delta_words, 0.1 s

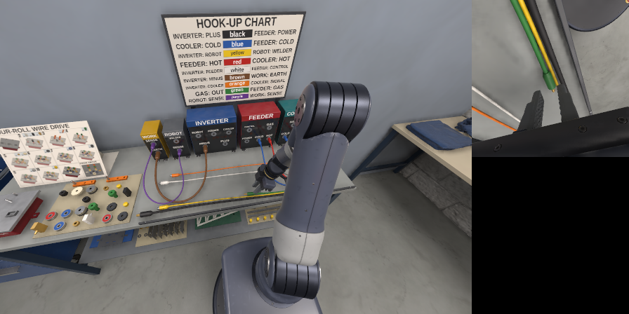R 94 657 391, -40 92 -3, 5 -1 -100, 24. Base. Head -8 48. Camera 718, 0 74 67, 100 0 0

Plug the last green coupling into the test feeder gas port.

R left 9 down 19 away 1 tipright 1 close 1 B500500500
